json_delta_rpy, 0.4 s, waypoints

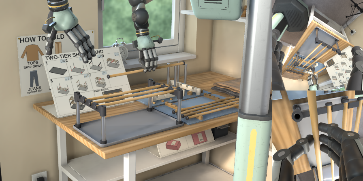R 366 -236 226, -21 13 -97, -72 65 24, 5, tips 0 -14 144, 23 9 147, 0 9 146, -23 9 146. L 461 362 404, -4 -26 -97, 99 -14 0, 126, tips 0 76 145, 23 -74 147, 0 -74 147, -23 -74 147. Base. Camera -114 1518 666, 28 -92 -29, -96 -29 1

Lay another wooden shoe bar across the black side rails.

{"right": {"position": {"x": 61.4, "y": 77.6, "z": -24.5}, "rotation": {"roll": -0.6, "pitch": -2.9, "yaw": 3.0}, "grip": 0.00, "thumb": {"thumb_x": 0.0, "thumb_y": 29.5, "thumb_z": -17.1}, "index": {"index_x": 0.0, "index_y": -17.3, "index_z": -7.9}, "middle": {"middle_x": 0.0, "middle_y": -16.4, "middle_z": -7.8}, "ring": {"ring_x": 0.0, "ring_y": -15.8, "ring_z": -7.7}}, "left": {"position": {"x": -0.2, "y": 0.3, "z": 0.0}}, "base": {"forward": 0.1, "left": 0.0, "turn_left": 0.0}}
